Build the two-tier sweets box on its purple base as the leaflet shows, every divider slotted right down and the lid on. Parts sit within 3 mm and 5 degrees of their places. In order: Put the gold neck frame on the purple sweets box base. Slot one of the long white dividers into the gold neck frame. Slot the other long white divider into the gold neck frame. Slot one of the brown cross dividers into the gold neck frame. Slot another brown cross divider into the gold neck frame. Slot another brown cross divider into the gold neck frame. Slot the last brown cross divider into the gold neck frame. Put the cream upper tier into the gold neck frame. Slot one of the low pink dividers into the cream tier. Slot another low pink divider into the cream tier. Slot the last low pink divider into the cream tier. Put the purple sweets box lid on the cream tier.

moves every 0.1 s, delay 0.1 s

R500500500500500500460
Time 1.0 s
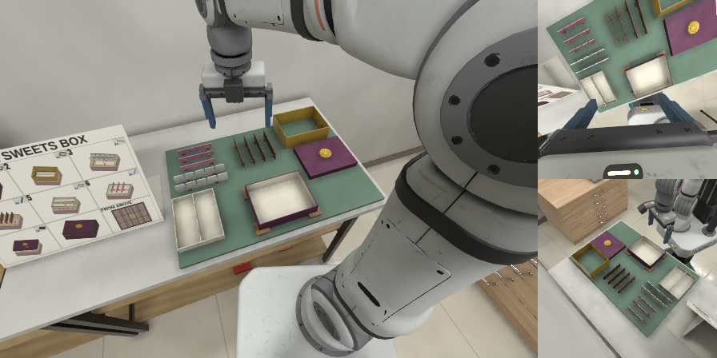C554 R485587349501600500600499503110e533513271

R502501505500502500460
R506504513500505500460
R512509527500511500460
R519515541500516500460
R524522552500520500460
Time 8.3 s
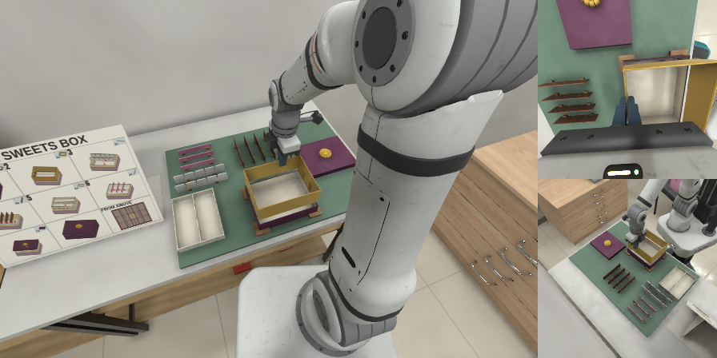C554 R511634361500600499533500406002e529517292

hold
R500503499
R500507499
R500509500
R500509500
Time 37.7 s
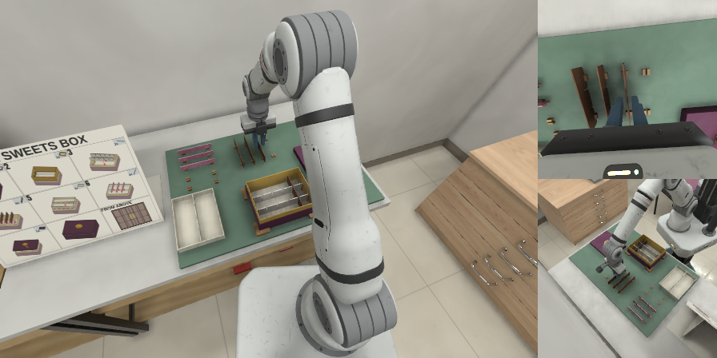C554 R492655400501600499594500533015e515540330

R500505499
hold
R500500500
R500500500500500500485
hold
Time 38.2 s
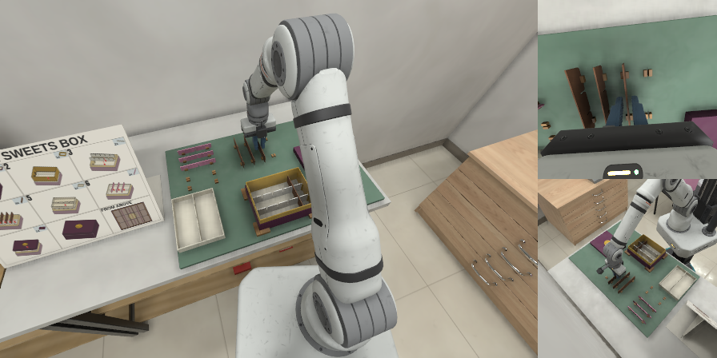C554 R492657400501600499594500533015e514540331

hold
hold
hold
hold
R500494500
R501487498
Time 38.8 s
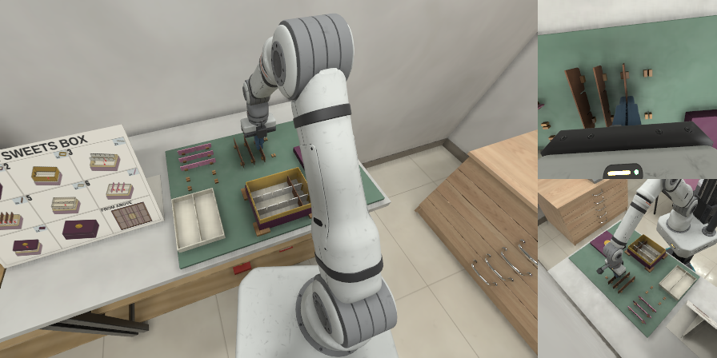C554 R492656399501600499594500533001e515540330

R504476490
R508468479
R514464464
R519467452
R521477445
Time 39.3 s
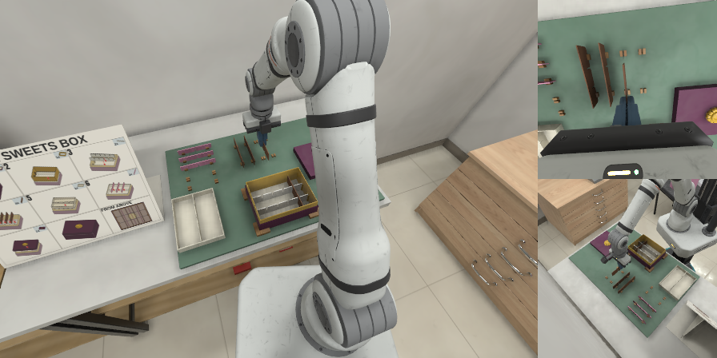C554 R497641385500600500594500533001e520527314

R522487443
R522495443500499500500
R522499443
R522500445
R520500449
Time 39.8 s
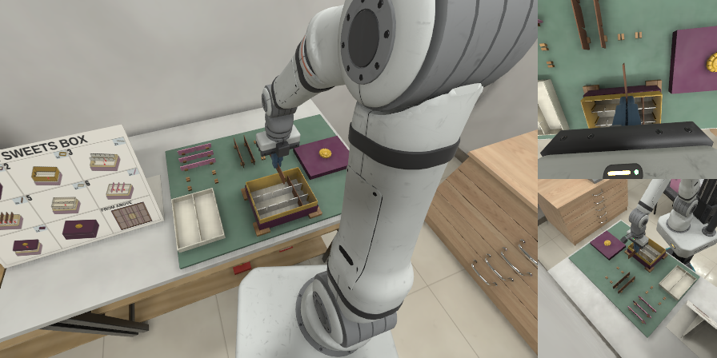C554 R508637358500600500594500534001e527518294

R515501462
R509501475
R504500489
hold
hold
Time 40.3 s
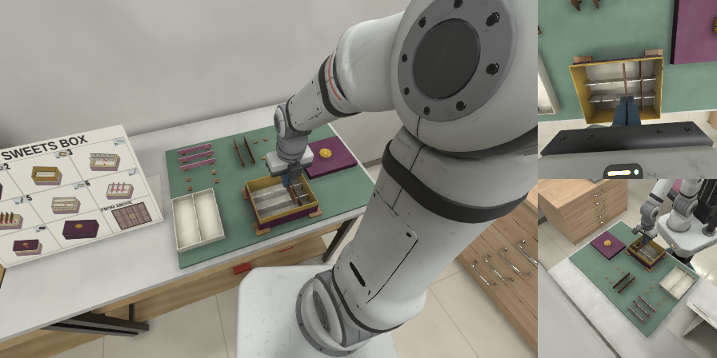C554 R513637344500600500594500534001e532514279

hold
hold
R500503500
R501507500499500500500
R501510500
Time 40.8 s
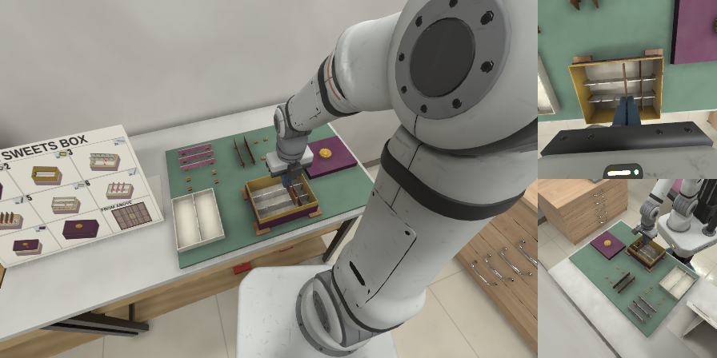C554 R514639344500600499594500534001e532514281

R500512500
R500516499
R500519500
R500519500
R500517500
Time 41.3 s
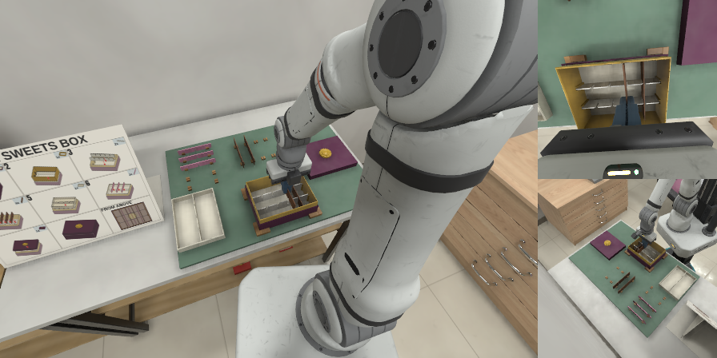C554 R514647344500600499594500534001e530516288

R500515500
R500514500
R500513500
R500512499
R500509500
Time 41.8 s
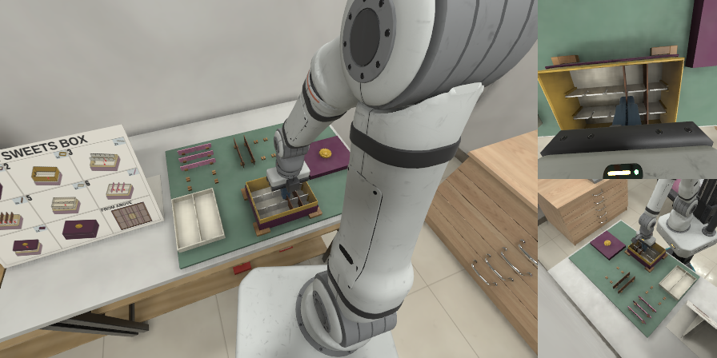C554 R514655343500600499594500534001e528518296

R500505500
R500502500
hold
hold
R500502500500500500514
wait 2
